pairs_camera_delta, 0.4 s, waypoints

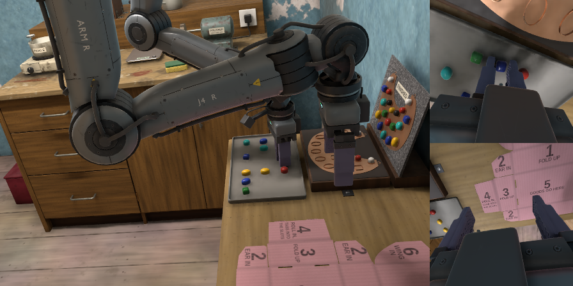R 210 31 738, 13 87 48, -7 49 -87, 94. L 176 39 1110, 13 87 48, 13 47 -87, 21. Base. Camera 609, -13 -87 -48

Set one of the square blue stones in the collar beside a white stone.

R: position x=+0 y=+0 z=+0 | L: position x=+0 y=-3 z=-2 grip=-21
